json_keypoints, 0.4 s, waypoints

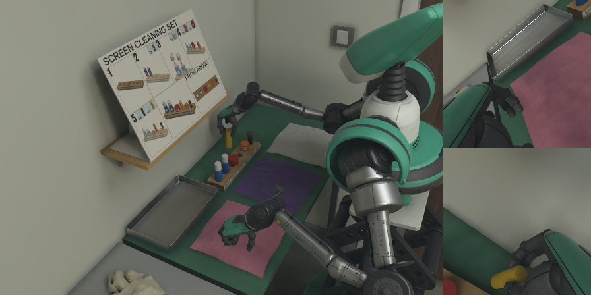R 622 -143 112, -1 0 -100, 100 -1 -1, 17, tips 15 28 124, 24 59 125, 5 61 126, -10 42 56, -22 42 51. L 327 329 86, -1 -1 -100, -100 0 1, 47, tips 15 -16 124, 24 -77 125, 7 -78 125, -10 -40 66, -22 -39 60. Base. Camera -90 1070 1029, 43 -70 -57, -87 -49 -5
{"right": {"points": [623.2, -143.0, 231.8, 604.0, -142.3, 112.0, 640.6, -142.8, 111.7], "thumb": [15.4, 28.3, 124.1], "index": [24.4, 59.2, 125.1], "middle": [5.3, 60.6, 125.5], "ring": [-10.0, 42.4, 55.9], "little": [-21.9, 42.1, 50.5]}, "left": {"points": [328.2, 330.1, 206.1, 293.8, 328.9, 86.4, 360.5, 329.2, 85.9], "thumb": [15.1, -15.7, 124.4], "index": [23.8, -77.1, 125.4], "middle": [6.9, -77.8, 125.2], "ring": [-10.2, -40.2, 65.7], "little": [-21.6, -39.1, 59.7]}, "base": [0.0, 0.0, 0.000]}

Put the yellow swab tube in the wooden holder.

{"right": {"points": [586.7, -124.3, 229.6, 573.9, -123.2, 109.8, 596.3, -123.4, 109.5], "thumb": [16.8, 44.0, 118.9], "index": [22.6, 51.3, 122.7], "middle": [5.3, 51.9, 122.1], "ring": [-9.5, 41.2, 57.3], "little": [-21.5, 42.1, 50.4]}, "left": {"points": [327.1, 329.7, 206.3, 293.6, 328.9, 86.3, 360.3, 328.9, 86.3], "thumb": [15.2, -15.8, 124.4], "index": [23.8, -77.8, 125.3], "middle": [6.8, -76.9, 125.2], "ring": [-10.2, -40.1, 65.3], "little": [-21.7, -39.4, 59.2]}, "base": [0.1, 0.0, 0.000]}
